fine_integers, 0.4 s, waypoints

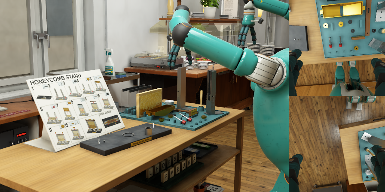R 398 -323 376, 0 -1 -100, 0 100 -1, 126, tips 0 -75 146, 12 74 147, -12 74 147. L 488 149 294, 0 0 -100, 0 -100 0, 126, tips 0 75 145, 12 -74 147, -12 -74 147. Base. Camera -605 1550 480, 68 -71 -19, -72 -69 0
39794,-32275,37612,36,-31394,153,12610,0,-7489,14558,1152,7365,14673,-1151,7366,14673,48844,14877,29410,31403,26,75,12610,0,7514,14545,1151,-7405,14655,-1152,-7405,14655,0,0,0

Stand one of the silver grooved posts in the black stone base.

39875,-32386,37571,28,-31388,139,12610,0,-7487,14560,1151,7360,14675,-1152,7361,14675,48934,14740,29366,31409,15,63,12610,0,7515,14544,1152,-7405,14655,-1151,-7405,14655,2206,-572,-1841
